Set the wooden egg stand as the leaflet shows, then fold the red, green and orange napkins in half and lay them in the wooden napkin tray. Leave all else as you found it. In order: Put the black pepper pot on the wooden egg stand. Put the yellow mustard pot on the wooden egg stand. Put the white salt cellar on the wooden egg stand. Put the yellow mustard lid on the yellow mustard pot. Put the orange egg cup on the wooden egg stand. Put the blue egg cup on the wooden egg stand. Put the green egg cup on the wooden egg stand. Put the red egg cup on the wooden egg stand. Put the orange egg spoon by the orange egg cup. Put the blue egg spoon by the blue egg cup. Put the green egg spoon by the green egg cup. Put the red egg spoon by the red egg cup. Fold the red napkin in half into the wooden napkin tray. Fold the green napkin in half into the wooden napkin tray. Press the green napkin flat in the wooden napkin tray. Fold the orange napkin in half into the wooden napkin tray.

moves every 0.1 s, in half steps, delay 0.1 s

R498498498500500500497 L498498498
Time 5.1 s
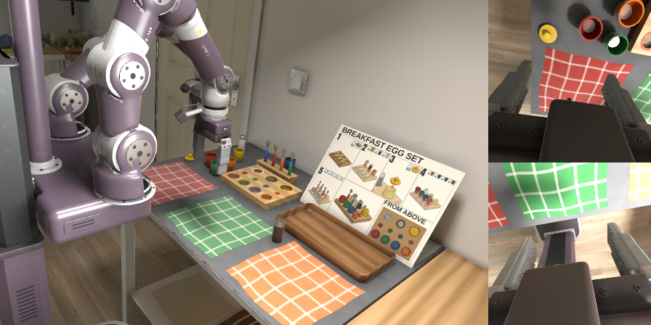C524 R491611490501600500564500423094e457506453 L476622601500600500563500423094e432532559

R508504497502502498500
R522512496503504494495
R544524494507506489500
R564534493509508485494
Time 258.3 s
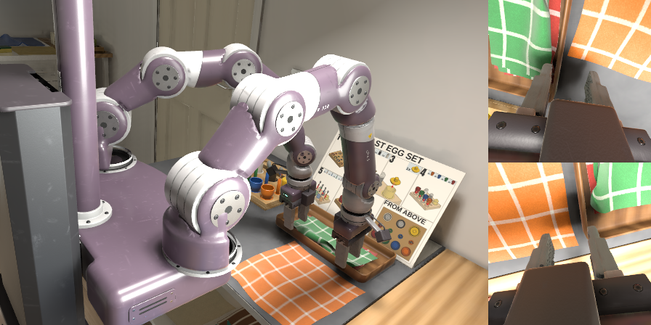C524 R582648450511599509576486563046e546535422 L555649485511599509424514437045e503542471

R445502440491500511500 L454504430491500511500
R445506442491500509506 L454506432491500511507
R447518446493500509500 L457518437493500509500
R454532452493500509500 L459532445493500509500
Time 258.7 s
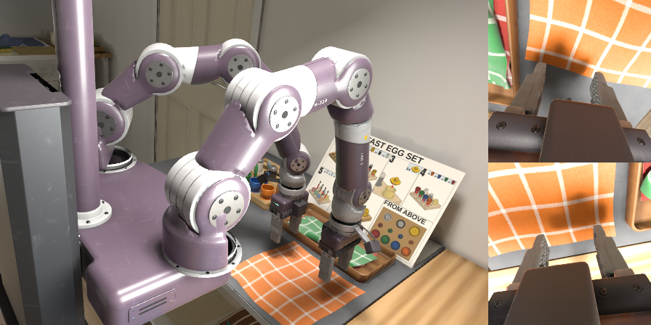C524 R571650437504600503577494564060e545531418 L546650471503600504423505436060e502538464

R465542467495500506500 L469542463495500506500
R478544482 L480546480
R485536491 L487538491498500500500
R492522495498500500500 L490524495498500500500
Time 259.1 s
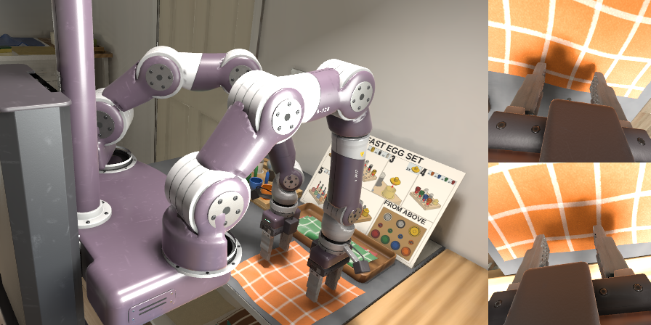C524 R565659431501600501577499564060e547536418 L540660464500600501423500436060e504543461

R494510497 L494510497
hold
hold
hold
R498502502 L496504500
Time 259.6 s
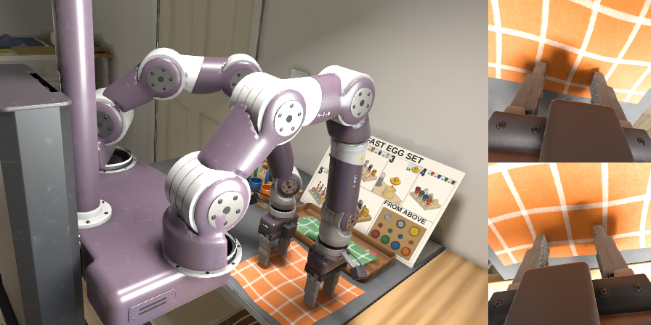C524 R565662431500600500577500564060e548539419 L540662463500600500423500436060e505545460

R500508502 L494512499
R500512502 L494516497
R500510502 L496514498
R498508500 L498510500
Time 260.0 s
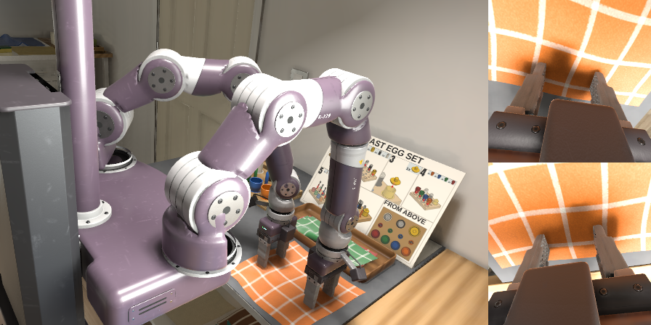C524 R565664431500600500577500564060e549540419 L539664463499600500423500436060e505547460

R498506500 L498506500
R498504500
R500502500
R500504500 L498504500
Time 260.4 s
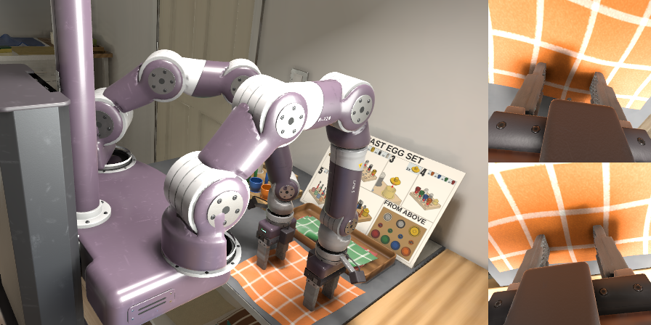C524 R565665431501600500577500564060e549542420 L539665463500600500423500436060e506548460

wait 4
R498502500 L498502500
R500502500500500500492 L498502500500500500492
hold
R498502500
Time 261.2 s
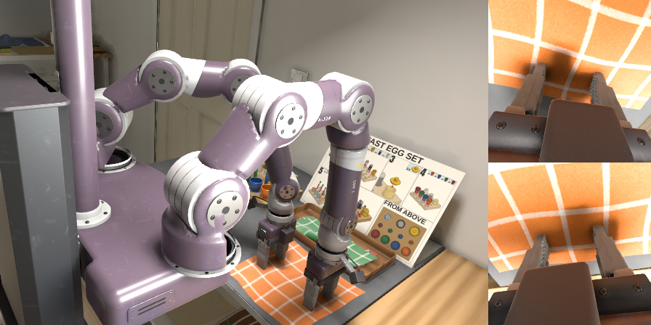C524 R565665431501600500577499564054e549542420 L539665463500600500423500436053e506548460

L498504500
R498502500500500500492 L498504500500500500492
hold
L496502500
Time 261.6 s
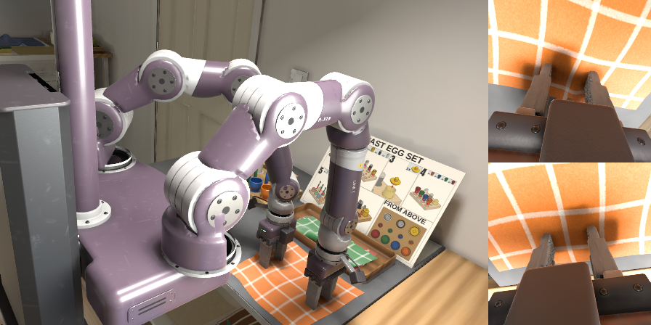C524 R565665431501600500577499564045e549542420 L539665463500600500423500436046e506548460

R498504500
R498504500500500500492 L496502500500500500490
R498502500 L498504500500500500490
L498504500
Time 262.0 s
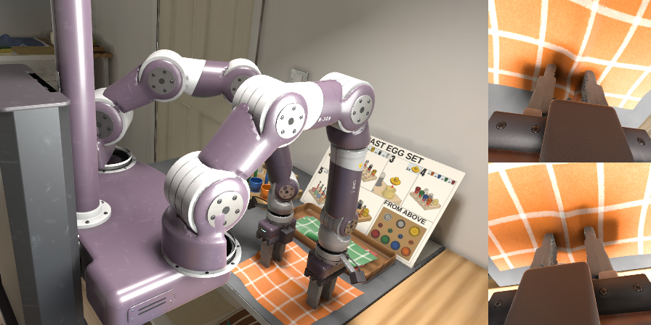C524 R565665431501600500577499564038e549542420 L539665463500600500423500436036e506548460

hold
R498504500500500500490 L498502500500500500493
R498502500500500500490
hold
L498504500
R498504500500500500493 L498504500500500500492
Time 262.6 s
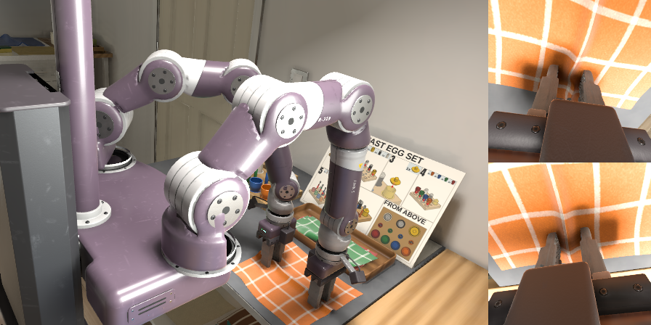C524 R565665431501600500577499564029e549542420 L539665463500600500423500436030e506548460

hold
hold
R498502500 L496502500
R498502500500500500490 L496502500500500500490
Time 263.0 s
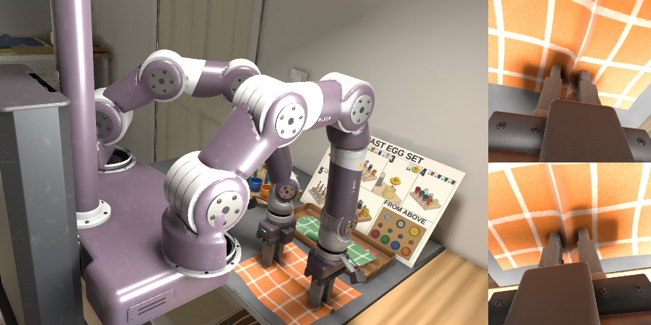C524 R565665431501600500577499564023e549542420 L539665463500600500423500436023e506548460

L498504500500500500490
hold
hold
R498504500500500500495 L498502500500500500495
hold
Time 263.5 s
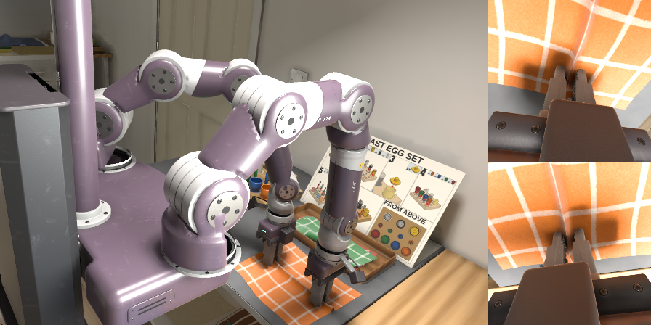C524 R565665431501600500577499564014e549542420 L539665463500600500423500436014e506548460

L498502500500500500497
L498504500
R498502498500500500495
R498502498500500500495
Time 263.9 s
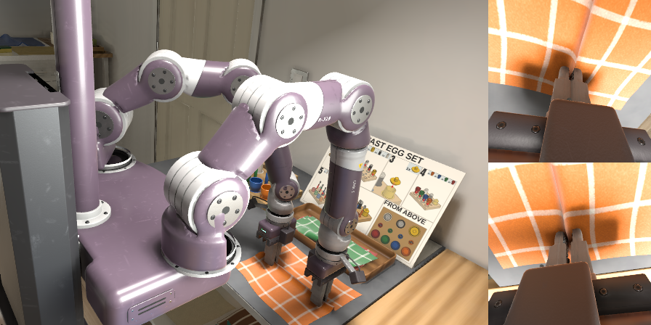C524 R565665431501600500577499564009e549542420 L539665463500600500424500436004e506548460

R498504500
L498502502
hold
R498502500
L498504500
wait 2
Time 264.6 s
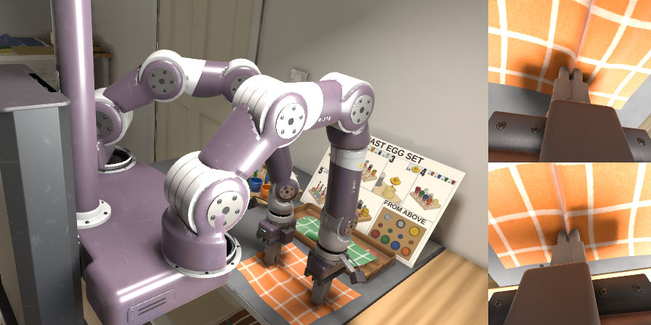C524 R565665431501600500577499564002e549542420 L539665463500600500424500436004e506548460

R498504500 L498502500
hold
hold
R498502500 L498504500
hold
hold
L498502500
R498504500
hold
L498504500
R498502500
hold
hold
R498504500 L498502500
hold
hold
R498502500 L498504500
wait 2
R498504500
L498502500
hold
R498502500
L498504500
hold
R498504500
hold
L498502500
R498502500
L498504500
hold
R498504500
hold
L498502500
R498502500
L498504500
hold
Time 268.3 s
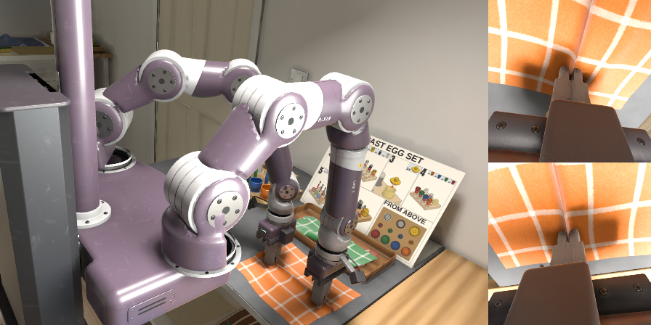C524 R565665431501600500577499564002e549542420 L539665463500600500424500436004e506548460

R498504500
L498502500
hold
R498502500
L498504500
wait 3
R498502500500498500500 L498502500500502500500
R498498500500498502500 L498500500
R498496500 L498496500
R498490500 L498490500
R498482500 L498484500500500500495
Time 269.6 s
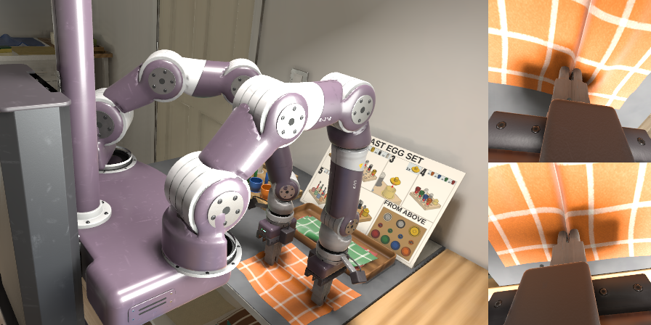C524 R565665431500600500577500564002e549542420 L539665463500600500423500436003e505548460

R498476500 L496476500
R498468500 L496466500
R498458500 L498458500
R498450500 L498450500
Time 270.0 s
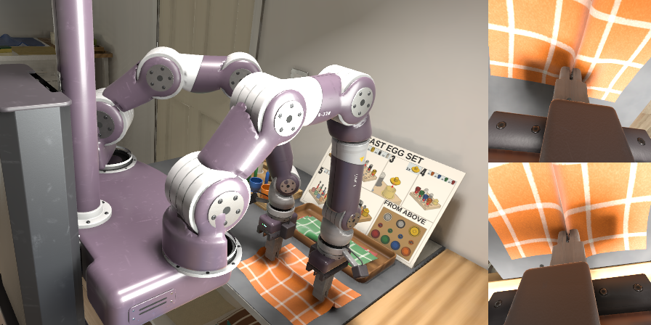C524 R565660431500600500577500564002e548537418 L539660463500600500423500436002e504543460

R500444502 L498444500
R500442502 L498442500
R498442502 L498442500
R498442500 L498442500
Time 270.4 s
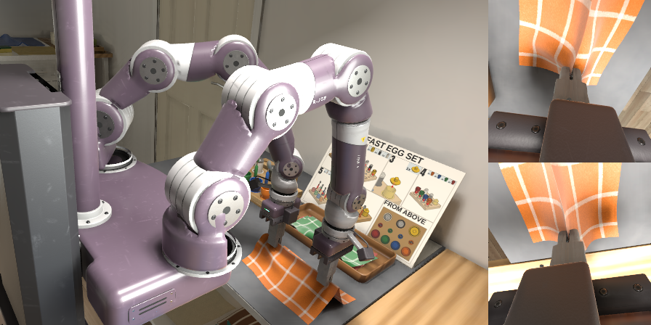C524 R565649431500600500577500564002e543528415 L539649463500600500423500436002e500535460

R500442500 L498442500
R500444500 L498444500
R498448502 L498448500
R498456500 L498456500
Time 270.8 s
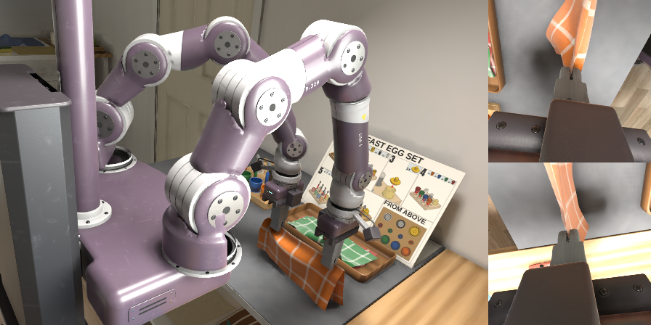C524 R566636431500600500577500564002e538519412 L539637463500600500423500436002e495526460

R498462500 L498462500
R498472500 L498472500
R498482500 L498482500
R498488500 L500490500
